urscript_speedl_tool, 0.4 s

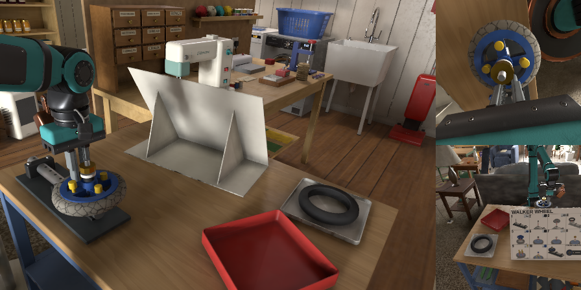R -272 379 571, 0 100 -1, -62 -1 -78, 13. Camera 488, 3 45 89, 100 -7 0

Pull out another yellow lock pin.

speedl(in_tool([0.000, 0.000, -0.030, 0.00, 0.00, 0.00]), a=5)
rq_move(254)
